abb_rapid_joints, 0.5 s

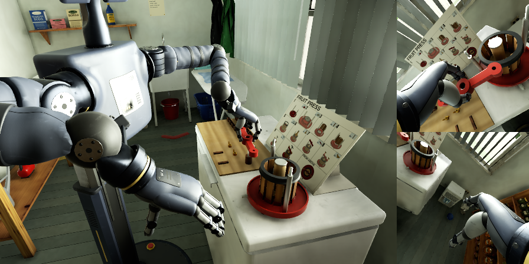R joints -2 109 -2 128 97 -39 10, 431 -310 326, 0 0 -100, 87 50 0, 96, tips 15 -12 123, 21 106 124, 4 106 125, -13 107 122, -28 104 102. L joints 84 63 -105 133 38 -85 104, 445 258 198, -1 0 -100, -90 -43 1, 33, tips 15 -22 124, 24 -69 125, 5 -70 126, -10 -43 56, -22 -42 51. Torso joints 839. Base. Camera 579 -576 667, -33 82 -46, 93 35 -5
T_ROB_R: MoveAbsJ [-1.7,109.1,-2.4,128.0,96.9,-38.8,9.9], vmax, fine, tool0;
T_ROB_R: g_MoveTo 96.0;
T_ROB_R: Set_thumb [14.9,-12.0,123.1];
T_ROB_R: Set_index [21.1,105.6,124.2];
T_ROB_R: Set_middle [3.9,106.3,125.3];
T_ROB_R: Set_ring [-12.5,106.7,121.6];
T_ROB_R: Set_little [-28.2,104.4,102.2];
T_ROB_L: MoveAbsJ [84.4,62.6,-105.1,133.3,37.7,-84.7,104.0], vmax, fine, tool0;
T_ROB_L: g_MoveTo 32.5;
T_ROB_L: Set_thumb [15.2,-22.1,124.2];
T_ROB_L: Set_index [23.8,-69.3,125.4];
T_ROB_L: Set_middle [5.5,-69.8,125.6];
T_ROB_L: Set_ring [-10.1,-43.1,55.8];
T_ROB_L: Set_little [-21.9,-42.0,50.6];
Set_torso [839.0];
Set_base [0.0,0.0,0.0];

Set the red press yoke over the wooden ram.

T_ROB_R: MoveAbsJ [-1.4,109.0,-2.9,128.1,96.6,-38.6,9.9], vmax, fine, tool0;
T_ROB_L: MoveAbsJ [90.2,45.9,-98.5,116.0,49.3,-85.9,97.1], vmax, fine, tool0;
T_ROB_L: g_MoveTo 17.5;
T_ROB_L: Set_thumb [18.2,-51.9,114.2];
T_ROB_L: Set_index [21.8,-54.2,121.0];
T_ROB_L: Set_middle [6.0,-54.2,119.9];
T_ROB_L: Set_ring [-10.4,-42.6,56.0];
T_ROB_L: Set_little [-21.5,-42.0,50.5];
Set_torso [840.4];
